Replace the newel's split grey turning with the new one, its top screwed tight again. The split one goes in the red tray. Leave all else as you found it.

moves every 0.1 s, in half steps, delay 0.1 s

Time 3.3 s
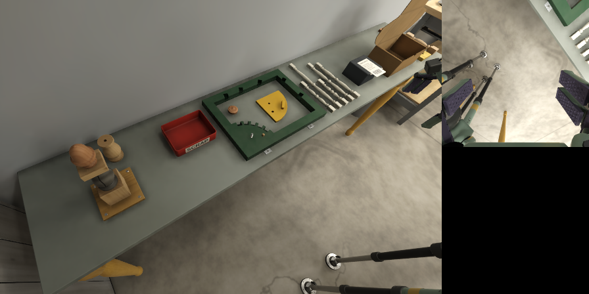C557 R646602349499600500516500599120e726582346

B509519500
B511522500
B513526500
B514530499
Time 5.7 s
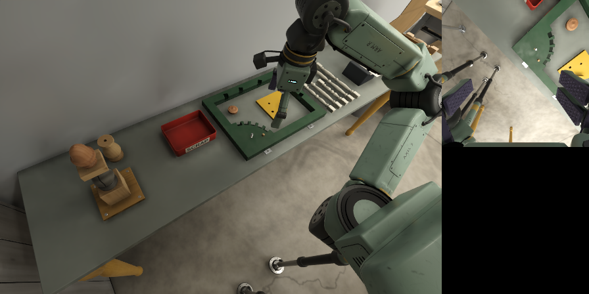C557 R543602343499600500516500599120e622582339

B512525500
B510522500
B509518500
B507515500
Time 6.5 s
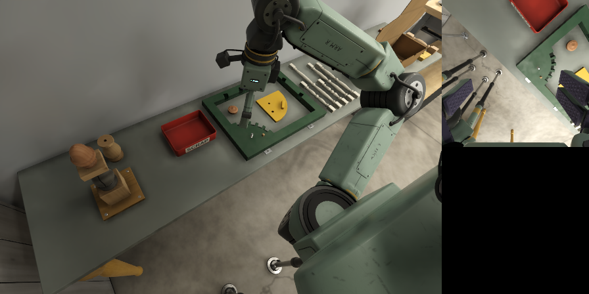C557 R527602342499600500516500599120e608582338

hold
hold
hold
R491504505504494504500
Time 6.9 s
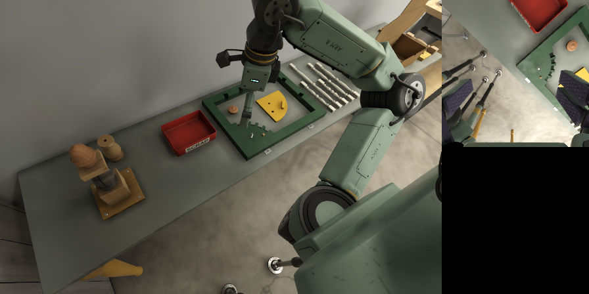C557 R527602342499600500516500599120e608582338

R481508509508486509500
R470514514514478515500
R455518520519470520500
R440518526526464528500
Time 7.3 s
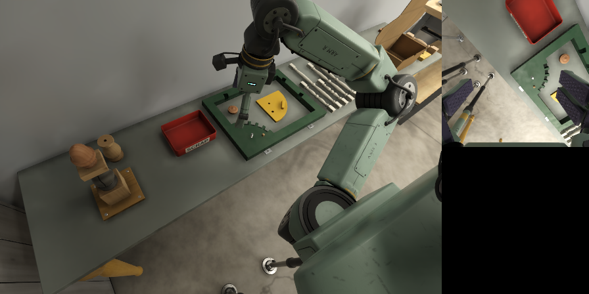C557 R521605345489599509501492600120e607587342

R423516528533460532500
R404508529540458540500
R389500527544460547500
R375490521542466554500
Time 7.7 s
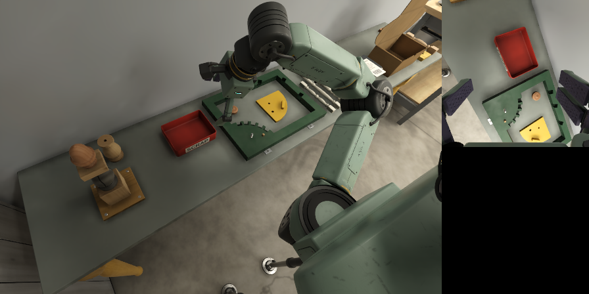C557 R501607351457586527479462590120e604599349

R369478512536476559500
R367468498525488565500
R369462485510500567500e449554534
R375458469492510568500e428546534
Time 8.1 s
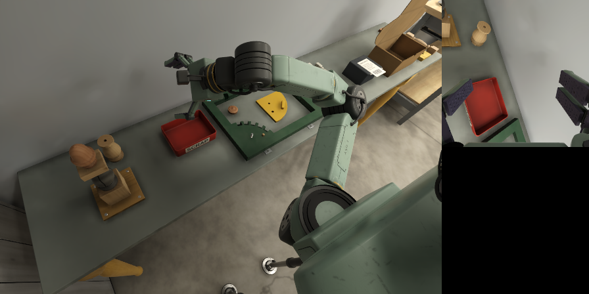C557 R474601351424554535493439579120e596610356

R383454453472516564500e408534534
R402454436454520548500
R421456421445526526500
R436470401441532501500
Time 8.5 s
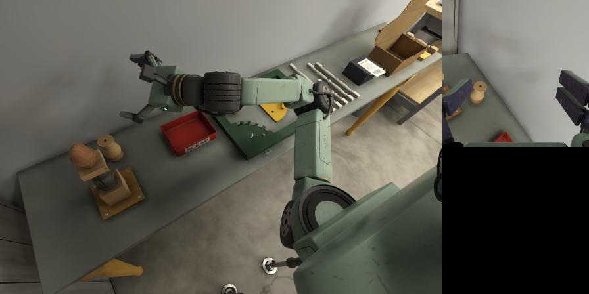C557 R450591336415539536526472592120e574609361

R450488388441532478500
R470508389450526464500
R488524396456520459500
R502530414466512461500
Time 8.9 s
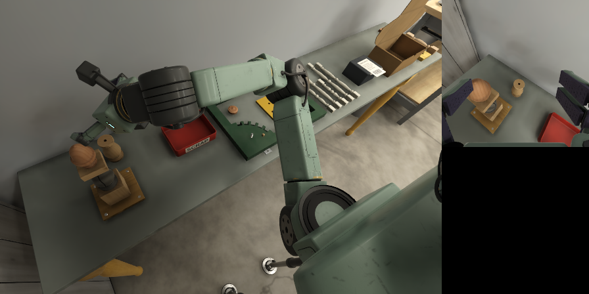C557 R445594313436570530539497592120e547589352

R507530431474506467500
R507526449483504472500
R506520465489502480500e464494485
R503510483
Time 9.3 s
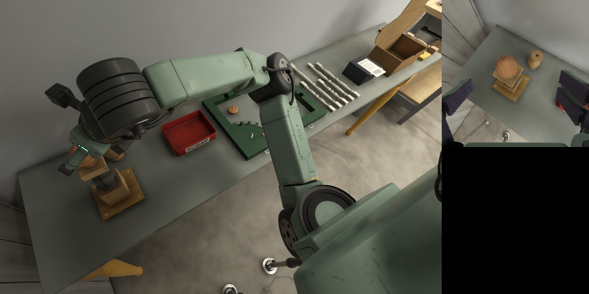C557 R446598304449583523542500591120e536584347

hold
hold
hold
R493502501496502493460
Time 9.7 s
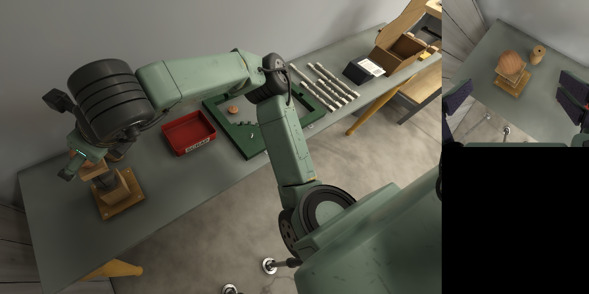C557 R446599303450584523541500591120e536585347

R486506502492506483460
R480510502488510476460
R479512503487512474460
R477514505485514473461
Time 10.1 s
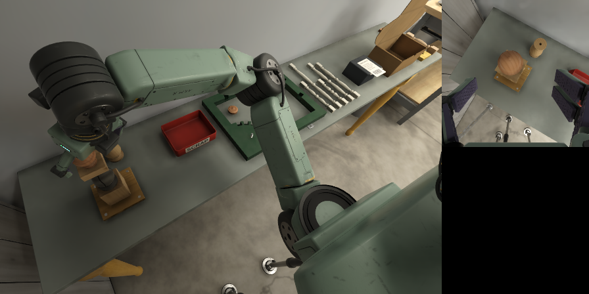C557 R443600304465592518547500588103e529583343

R476516506484514471500
R476520506483512472500
R474524505483512472500
R474532505483510472500
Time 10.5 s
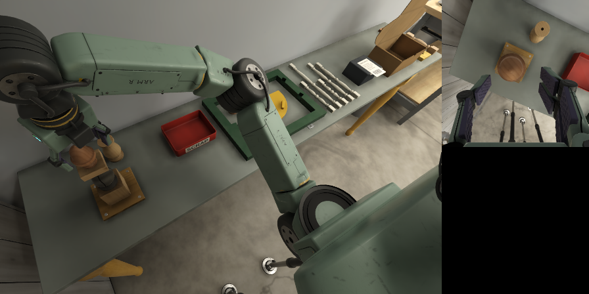C557 R437604305487599509555500583072e518584337

R477536505484510477500
R483534505488506484500
R490528504493504490500
R496516501
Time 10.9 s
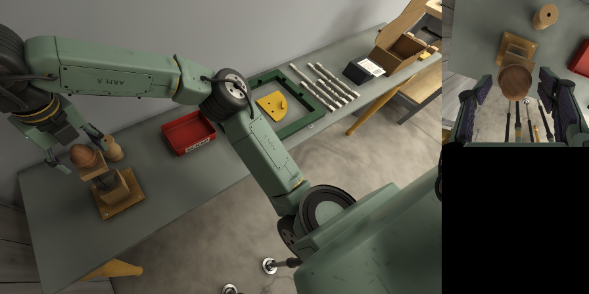C557 R434611306500600500559500580072e511588334

R500506500500500500500
R500500500
hold
R500500500500500500466
R500500500
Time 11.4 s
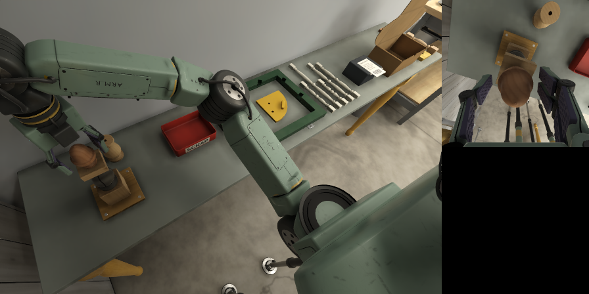C557 R433612306500600499559500580072e511588334

hold
hold
hold
hold
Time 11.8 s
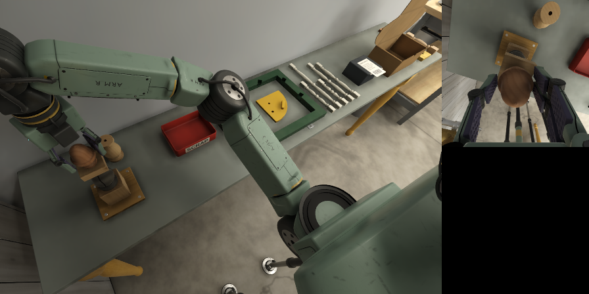C557 R433612306500600499559500580048e511588334

hold
hold
hold
hold
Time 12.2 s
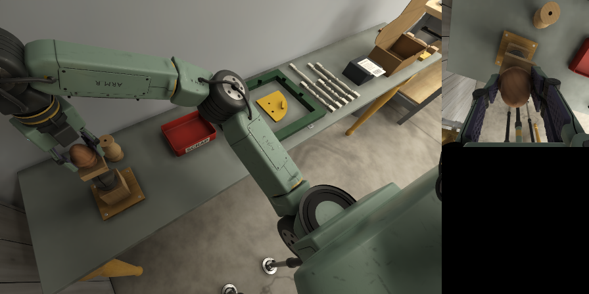C557 R433612306500600499559500580047e511588334

hold
hold
R500500500500476500500
R500500500500448500500
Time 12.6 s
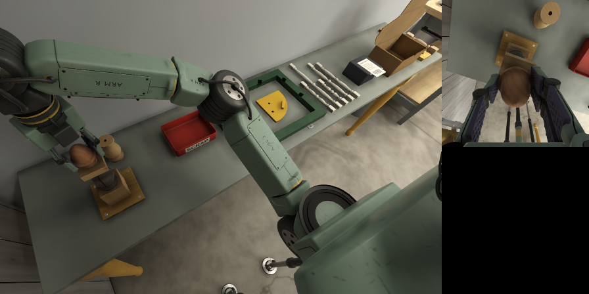C557 R433612306500600499554500584047e511589334

R500500500500422500500
R500500500500408500500
R500500500500402500500
R500500500500398500500e497506500
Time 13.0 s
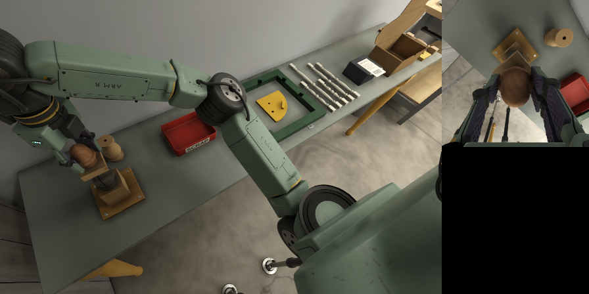C557 R433612306501600500484500599047e509591334

R500500500500398500500e501498499
R500500500500398500500
R499500501500396500500e500498500
R499500501500398500500
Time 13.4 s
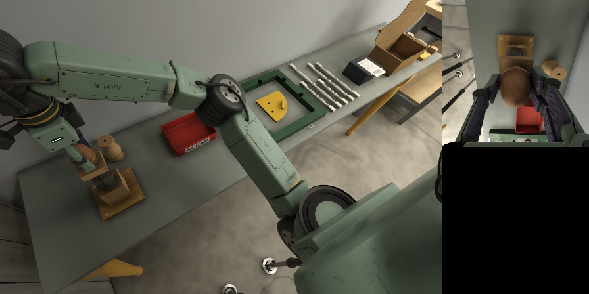C557 R434612306501600500421500561047e509591334

R499500501500400500500e503496500
R499500501500398500500
R499500501500398500500e501498499
R499500501500400500500
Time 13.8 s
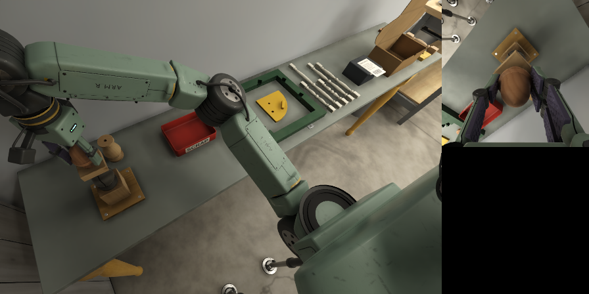C557 R434612306500600501400500501047e509591334

R499498501500396500500e500498500
R499498501500396500500
R499498501500400500500e500498500
R499498501500398500500
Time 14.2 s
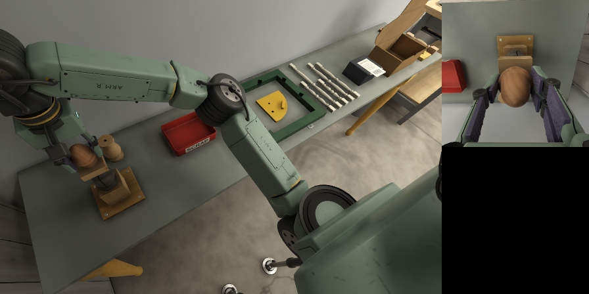C557 R434612306500600501427500432047e510591334

R499498501500400500500e499498499
R497498500500400500500
R497498500500416500500e500496497
R497498500500438500500
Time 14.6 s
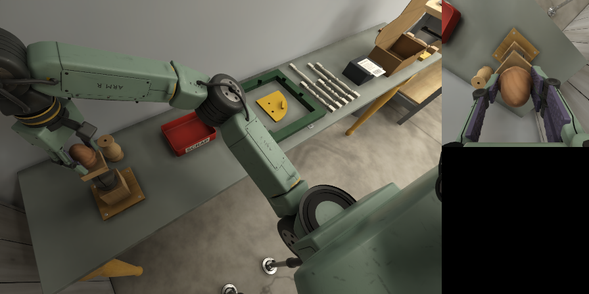C557 R434612306499600500493500400047e509592334

R499498501500466500500
hold
hold
hold
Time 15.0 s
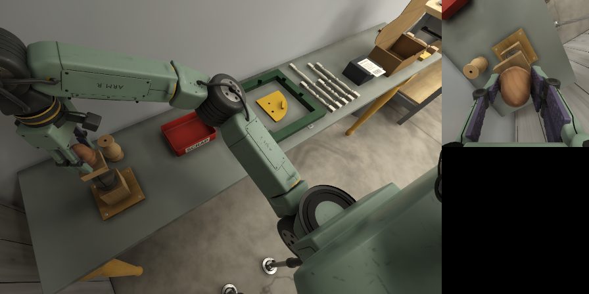C557 R434612306499600500503500400047e509592334

R497498500500504500510
R497498500500512500500
R499500499500532500500
R500500500500552500500
R501500501500576500500
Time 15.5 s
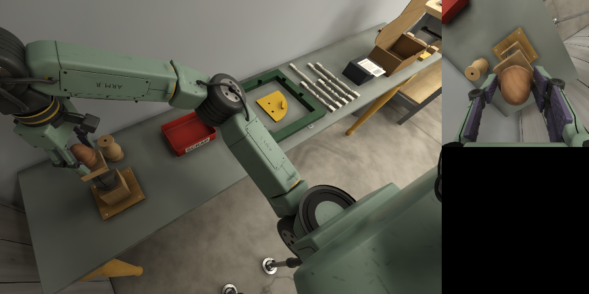C557 R433612306499600500481500402057e510591334

R500500500500594500500
R500500500500604500500
R500500500500606500500
R500500500500606500500
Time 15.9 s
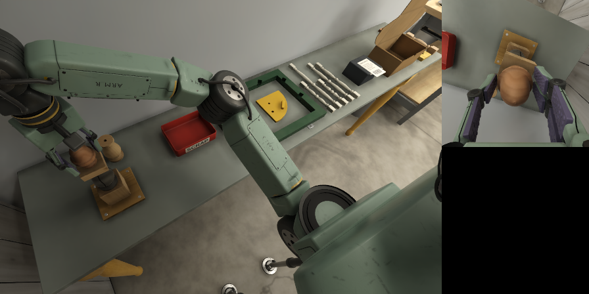C557 R433612306500600501428500431057e511587333

R500500500500606500500
R500500500500604500500
R500498500500604500500
R500500500500604500500
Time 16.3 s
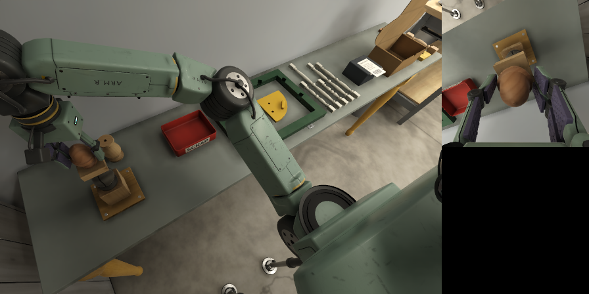C557 R433612306501600501400500501057e513583332

R501500499500606500500
R500500500499604501500
R500500500500604500500e506494500
R500500500500604500500
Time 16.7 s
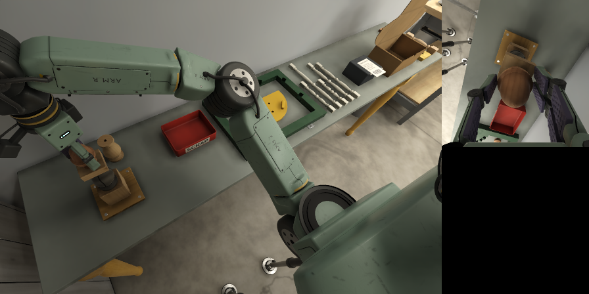C557 R433612306501600500429500570057e515580331

R500500500500606500500e501500501
R500500500500606500500e501504501
R500500500500604500500e501502501
R500500500500606500500e500504503
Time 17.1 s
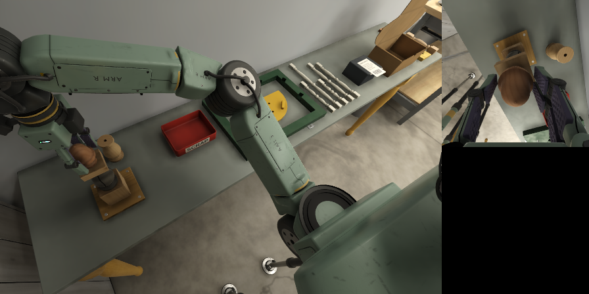C557 R433612306501600499498501600057e515580331

R500500500500606500500
R500500500500604500500e499504501
R500498500500606500500
R500502500500604500500e503496500
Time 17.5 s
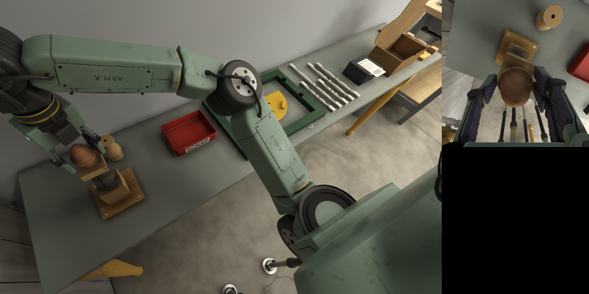C557 R433612306500600499576501565057e515580332

R500500500501604499500e499504501
R500500500500604500500
R499500501500604500500e499504501
R501500501500604500500e499502501
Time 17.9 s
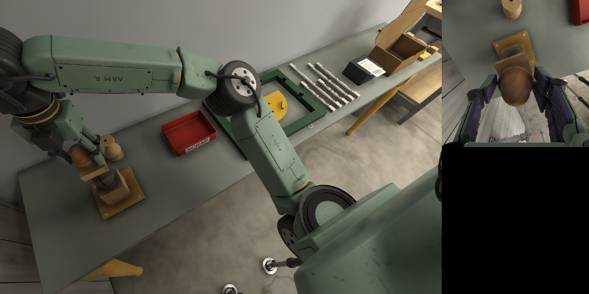C557 R433612306499600499600500494057e515580332

R500500500500600500500
R500500500500584500500
R500500500500562500484
R500500500500530500500
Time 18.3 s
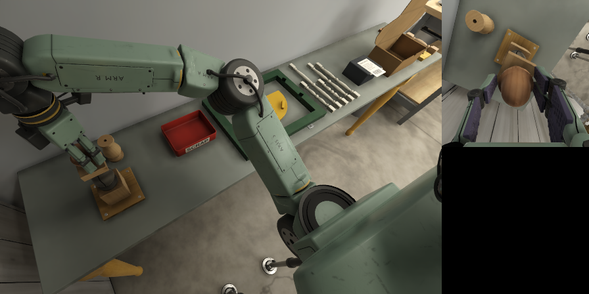C557 R433612306499600500581500441057e517577331

R500500500500502500500
R500498500500472500500
R500500500500448500500
R500500500500422500500
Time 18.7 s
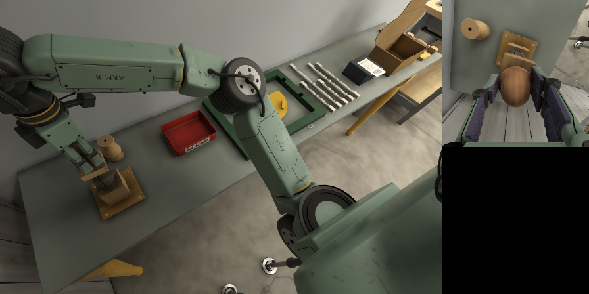C557 R434612306499600500584500445047e516578331

R500498500500404500500
R500498500500396500500
R500498500500396500500
R500498500500394500500
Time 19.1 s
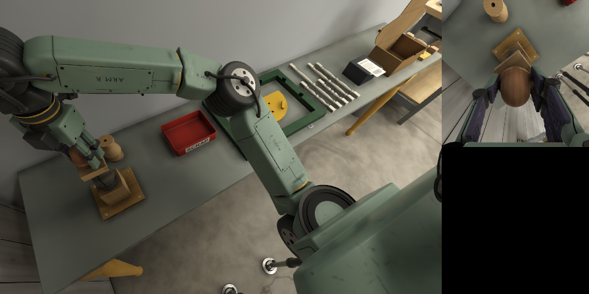C557 R434612306500600500599500511047e514583333

R500498500500396500500e484526507
R500498500500394500500
R500498500500396500500
R500498500500394500500
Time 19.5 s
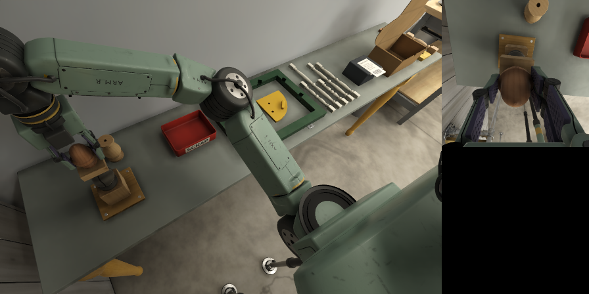C557 R434612306500600500556500583047e511587334

R499498501500394500500
R499498501500396500500
R499498501500396500500
R499498501500396500500e496504498
